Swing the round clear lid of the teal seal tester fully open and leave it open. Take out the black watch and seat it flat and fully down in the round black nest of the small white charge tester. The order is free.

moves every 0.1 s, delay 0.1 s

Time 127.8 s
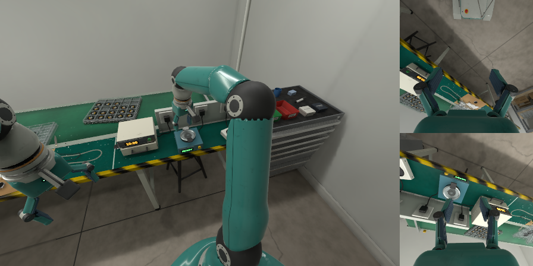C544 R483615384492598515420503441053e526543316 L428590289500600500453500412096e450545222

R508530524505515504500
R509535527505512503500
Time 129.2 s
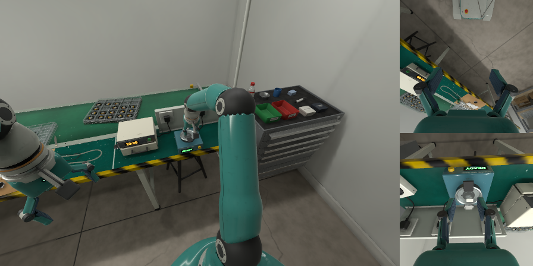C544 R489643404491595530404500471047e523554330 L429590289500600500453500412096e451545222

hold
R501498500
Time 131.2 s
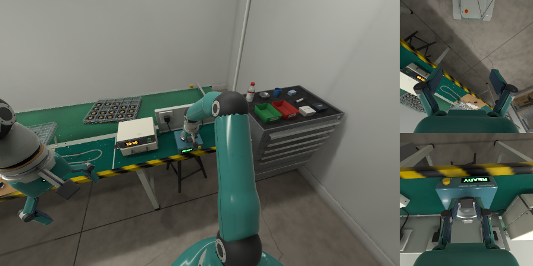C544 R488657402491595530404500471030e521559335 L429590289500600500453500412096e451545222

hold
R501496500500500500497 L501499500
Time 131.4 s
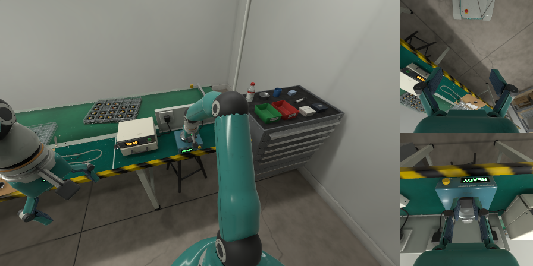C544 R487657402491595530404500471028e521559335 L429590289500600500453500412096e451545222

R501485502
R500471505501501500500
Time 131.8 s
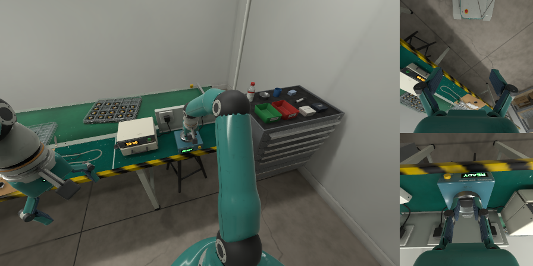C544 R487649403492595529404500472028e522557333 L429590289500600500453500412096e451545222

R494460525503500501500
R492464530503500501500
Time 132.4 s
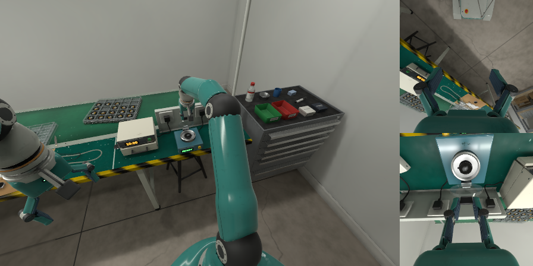C544 R482629422490594533404500471028e517562337 L429590289500600500453500412096e451545222

R491499536
R494503527
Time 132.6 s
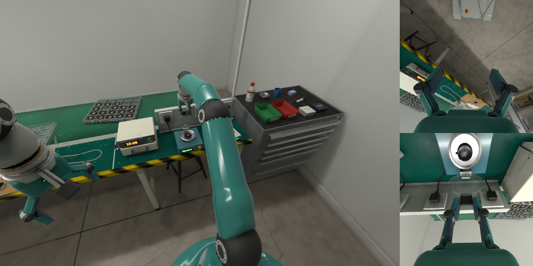C544 R479627431490593534404500471028e512570342 L429590289500600500453500412096e451545222

R497503515
R500502506501501500500
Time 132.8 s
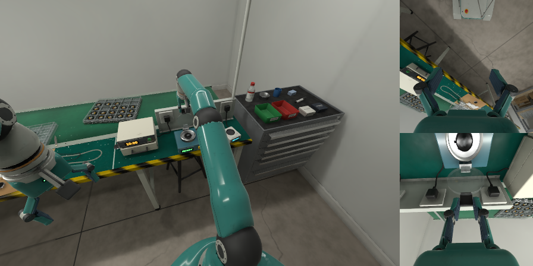C544 R478628435489593535404500471028e508580347 L429590289500600500453500412096e451545222

hold
hold
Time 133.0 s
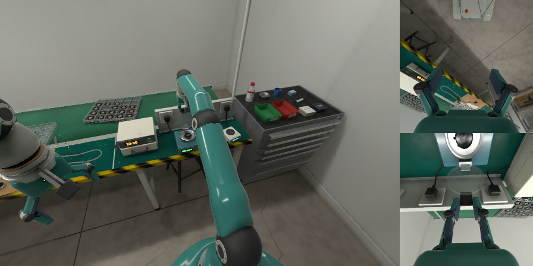C544 R477628436489593536404500471028e507582348 L429590289500600500453500412096e451545222

R501501500500500500518
hold
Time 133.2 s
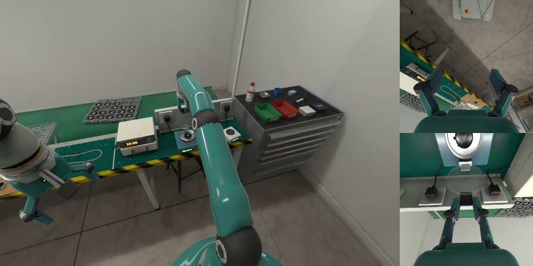C544 R477628436489593536404500471027e507582348 L429590289500600500453500412096e451545222

hold
hold
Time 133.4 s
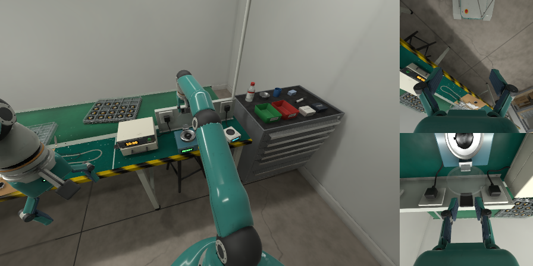C544 R477628436489593536404500471042e507582348 L429590289500600500453500412096e451545222

R501499499500501500500
R504499491499504500500
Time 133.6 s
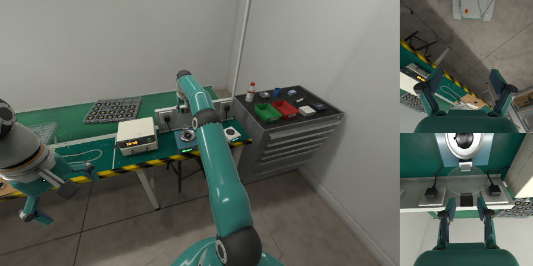C544 R477628436489593536404500471046e507582348 L429590289500600500453500412096e451545222

R507501480498508500500
R508505474497512501500
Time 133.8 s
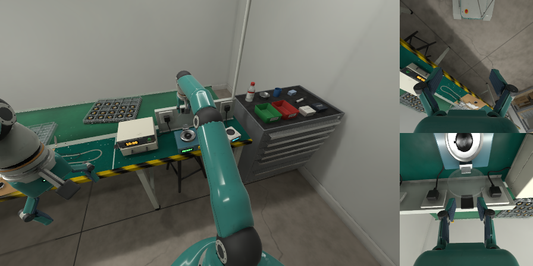C544 R479629432491593535403500477046e510575344 L429590289500600500453500412096e451545222

R507511476496514501500
R505516482495516500500
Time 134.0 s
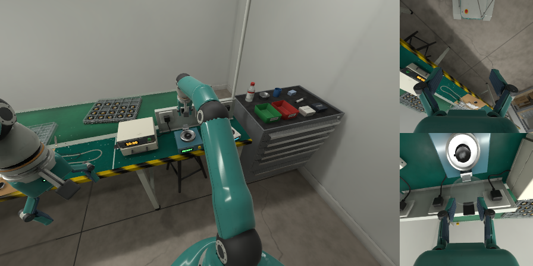C544 R480631428493594534401498485046e511571343 L429590289500600500453500412096e450545223

R504519488494517500500
R503520490495516500500
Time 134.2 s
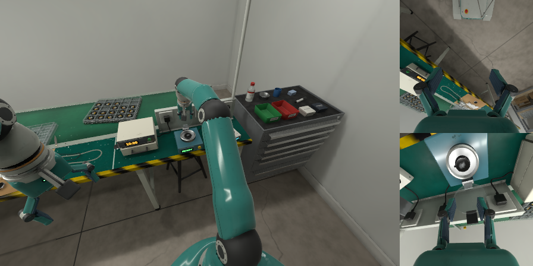C544 R481635424497595531400498497046e512569342 L429590289500600500453500412096e451545222

R503522491495516500500
R503522491495516501500
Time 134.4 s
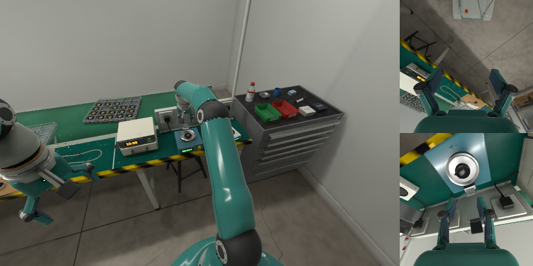C544 R482641422502596527401498512046e511571343 L429590289500600500453500412096e451545222

R503521491495517501500
R503521491495516500500
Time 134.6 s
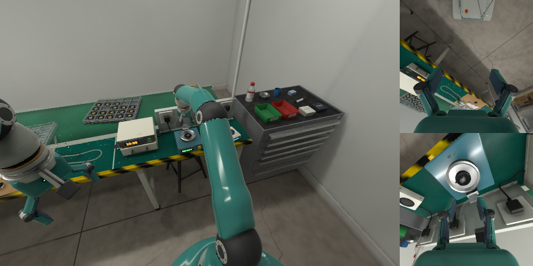C544 R482644421503597524402498521046e511572343 L429590289500600500453500412096e451545222

R502520492495515500500
R502515494496512500500
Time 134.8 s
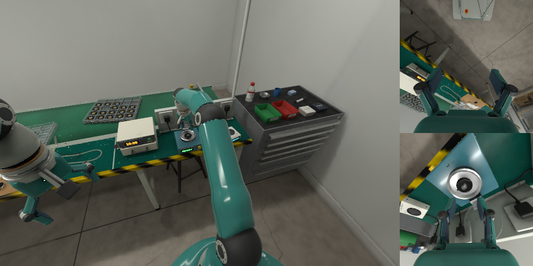C544 R483650419506598518407499536046e509576345 L429590289500600500453500412096e451545222

R502510495498508500500
R501504497499504500500
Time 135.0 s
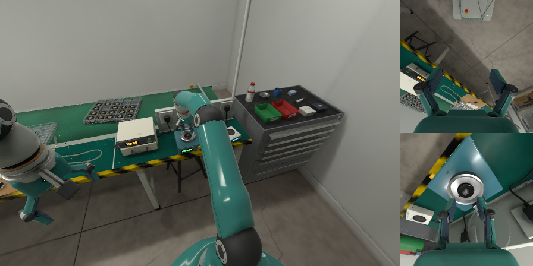C544 R483652418507598516409500541046e509577345 L429590289500600500453500412096e451545222

R501501499
hold
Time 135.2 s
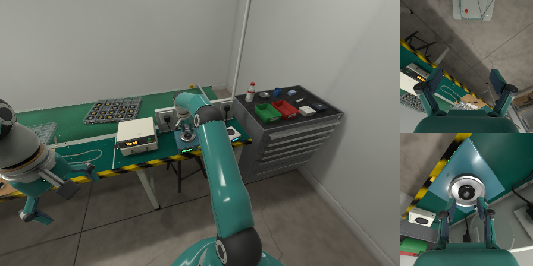C544 R483653417508598516410500543046e509577346 L429590289500600500453500412096e451545222

hold
hold
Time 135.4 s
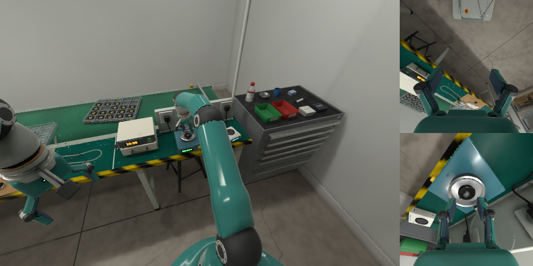C544 R483654417508598516410500543046e509577346 L429590289500600500453500412096e451545222

hold
hold
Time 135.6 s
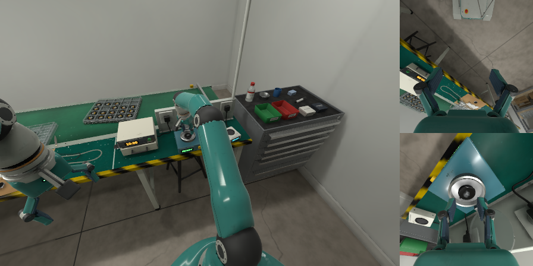C544 R483653417508598516410500543046e509577346 L429590289500600500453500412096e451545222

R499507499
R499516499
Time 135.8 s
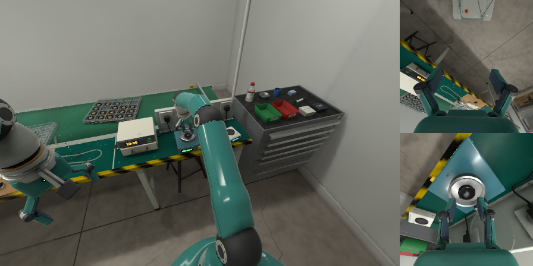C544 R483654417508598516410500543046e509577346 L429590289500600500453500412096e451545222

R500519499
R500516500
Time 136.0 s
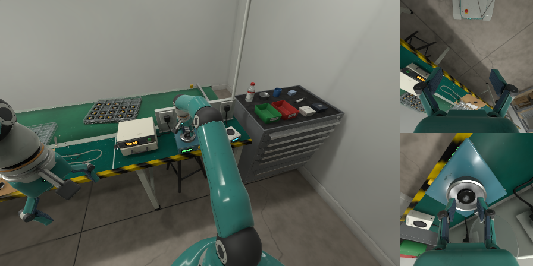C544 R483658417508598516410500543046e508579346 L429590289500600500453500412096e451545222

R500508500500500501500
hold
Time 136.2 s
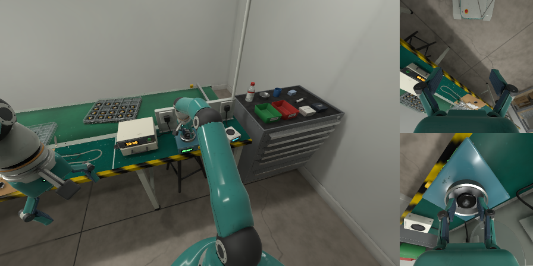C544 R483662417508599515410500543046e508580347 L429590289500600500453500412096e451545222

hold
hold
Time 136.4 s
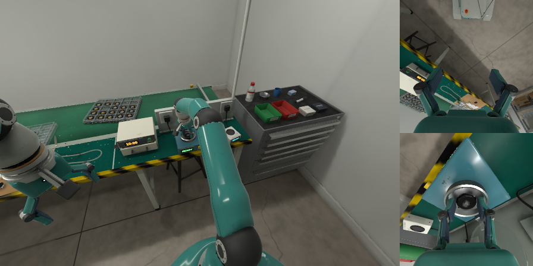C544 R483662417507599515410500543046e508580347 L429590289500600500453500412096e451545222

R500499500500500500490
hold
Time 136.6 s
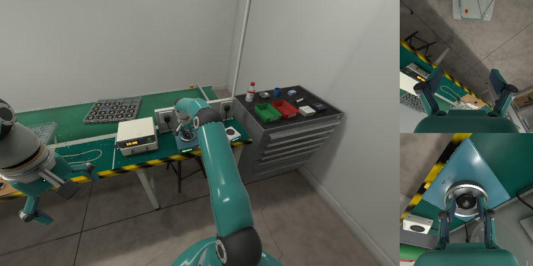C544 R483662417507599515410500543046e508580347 L429590289500600500453500412096e451545222

hold
hold
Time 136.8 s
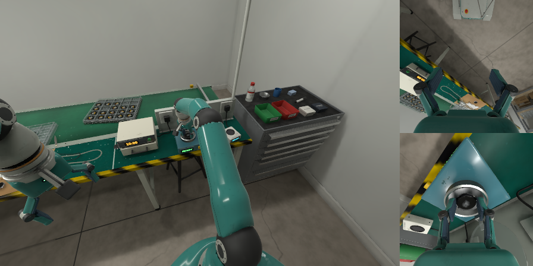C544 R483662417507599515410500543043e508581347 L429590289500600500453500412096e451545222

hold
hold
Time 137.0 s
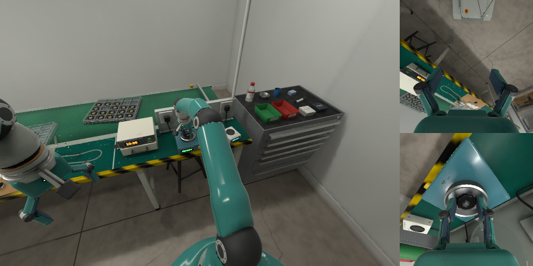C544 R483662417507599515410500543042e508581347 L429590289500600500453500412096e451545222

R500496499
R500485499500500500490
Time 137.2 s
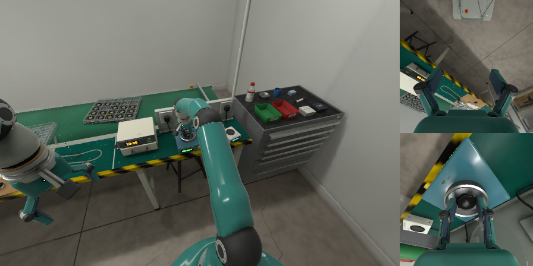C544 R483662417507599515410500543042e508581347 L429590289500600500453500412096e451545222

R503472500
R515466503
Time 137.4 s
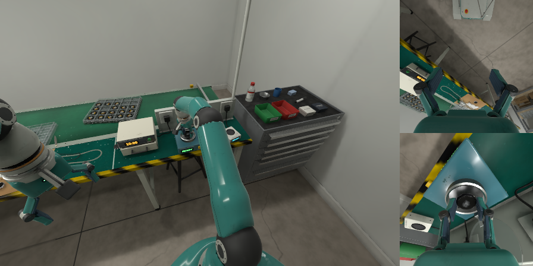C544 R483658417507599515410500543042e508579347 L429590289500600500453500412096e451545222

R528469506
R541483510
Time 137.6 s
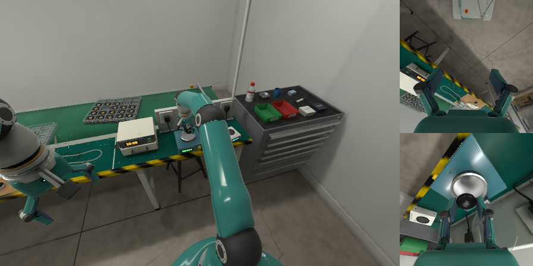C544 R487651418507599516410500543042e510576346 L429590289500600500453500412096e451545222

R549496512
R552503512
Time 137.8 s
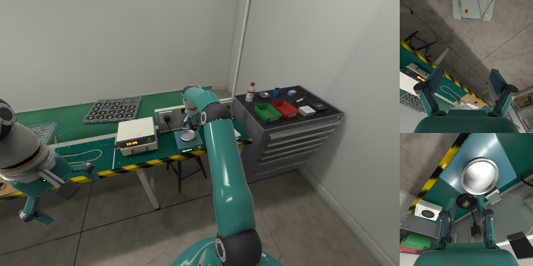C544 R496648420507599515410500543042e514575345 L429590289500600500453500412096e451545222

R553504512
R552503512
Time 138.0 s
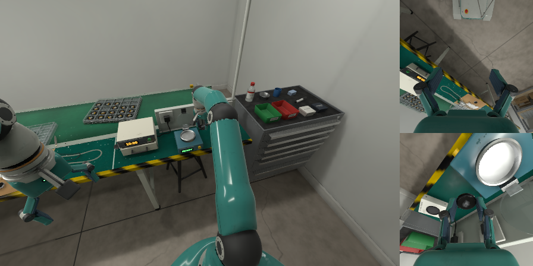C544 R507649423507599515410500543042e519575346 L429590289500600500453500412096e451545222

R552504512
R552504512
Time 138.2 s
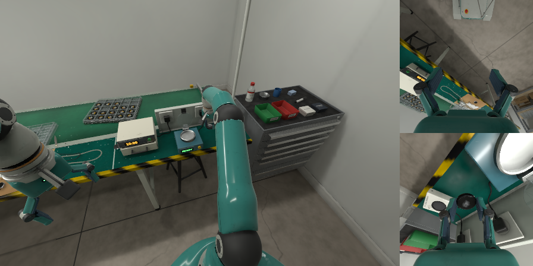C544 R521650427507599515410500543042e526578348 L429590289500600500453500412096e451545222

R552504511
R551503511
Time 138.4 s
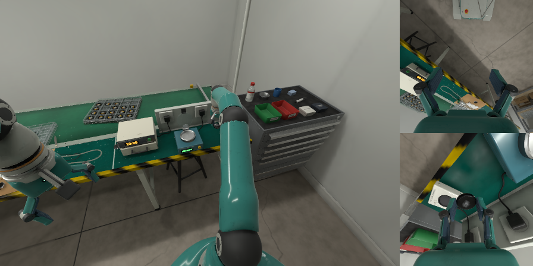C544 R529651429507599515410500543042e529580349 L429590289500600500453500412096e451545222

R548503511
R539502509
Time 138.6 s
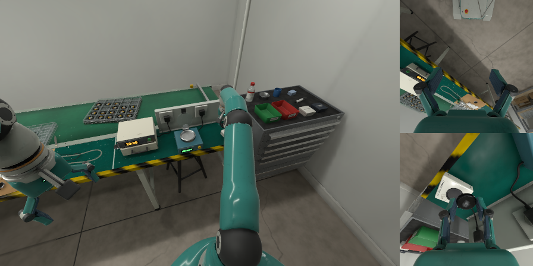C544 R543652432507599515410500543042e535588352 L429590289500600500453500412096e450545222

R528501506499500499500
R514500503
